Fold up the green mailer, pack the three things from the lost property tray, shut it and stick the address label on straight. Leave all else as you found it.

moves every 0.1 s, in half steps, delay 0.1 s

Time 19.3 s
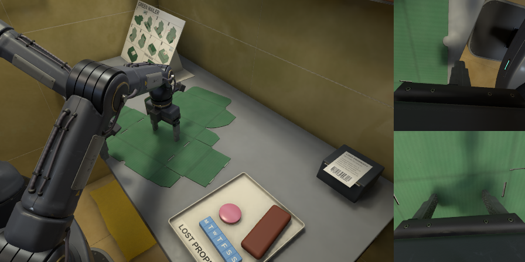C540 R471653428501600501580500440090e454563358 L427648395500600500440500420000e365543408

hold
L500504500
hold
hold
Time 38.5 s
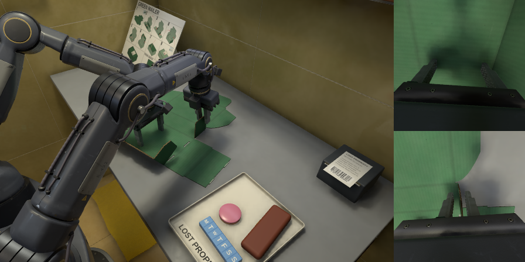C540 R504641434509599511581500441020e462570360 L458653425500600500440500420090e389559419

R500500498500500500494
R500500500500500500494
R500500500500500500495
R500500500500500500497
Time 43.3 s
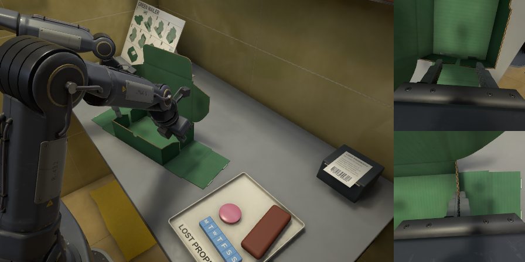C540 R487642410524591533581500441002e446542333 L437636441516598493441504419068e360548419

L513522489505498493500
R498504498500500502528 L515528491505496493494
L513530491
L516530494503498494500
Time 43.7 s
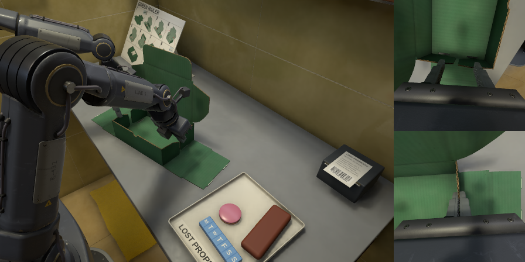C540 R487642410525591534580500440003e446543333 L437636441516599494441505419059e361548419

hold
hold
hold
R502496498500500500494
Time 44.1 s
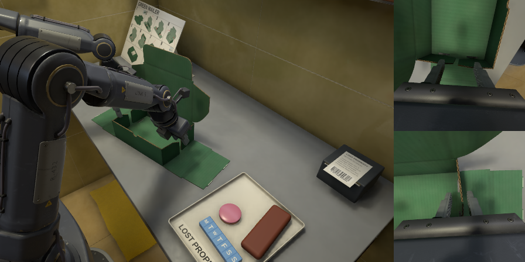C540 R486643410524591533580500441030e447543333 L437636441516599494440504420059e361548419

R499474490
R500452478496500502500
R521454464489500509500
R548470453479500516500
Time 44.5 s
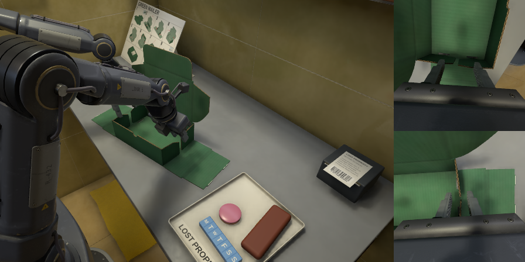C540 R486636407523592532580500441028e446541329 L437636441516599494440505420059e361548419

R575478443470500521494
R588478433466500525500
R585482427466500525494
R571490427470500521500
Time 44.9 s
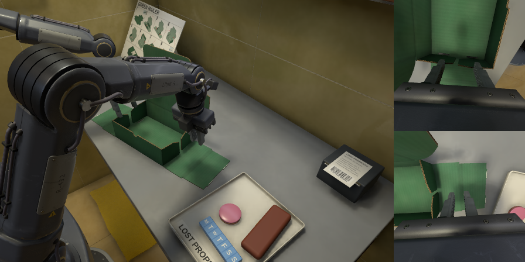C540 R502631394508599511580500440013e455543327 L437636440515599494440504420059e361548419

R555506426481500514496
R545520423
R532534433500500500497
R519544452
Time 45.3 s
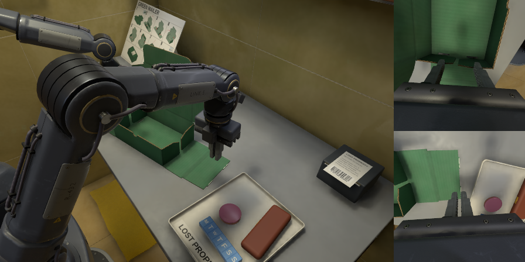C540 R512632378500600500580500441000e462547326 L437636440515599494440504420059e361548419

R511566469
R507576485
R503556494
hold
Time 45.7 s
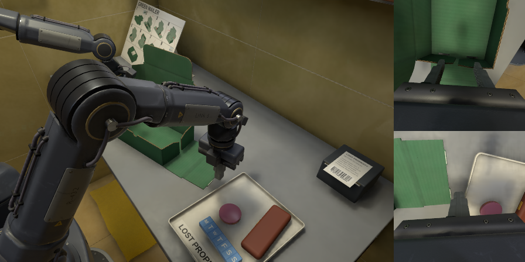C540 R514646373500600500581500441000e465548325 L437636440515599494440504420059e361548419

hold
hold
hold
R502502502
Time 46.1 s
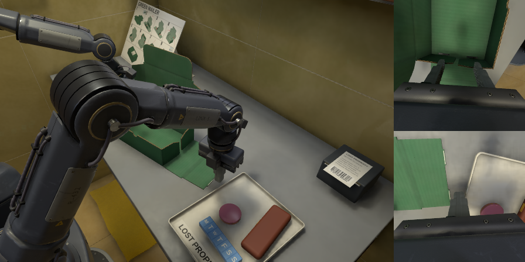C540 R514647372500600500581500441000e466549325 L437636440515599494440505420059e361548419

R504502502
hold
hold
hold
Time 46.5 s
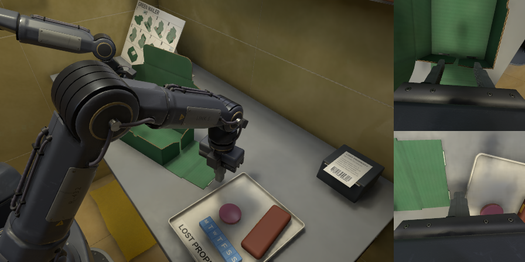C540 R515647373500600500581500441000e466549326 L437636440515599494440505420059e361548419

R498520496500502500500
R495536492500504500500
R494534497
R492522503
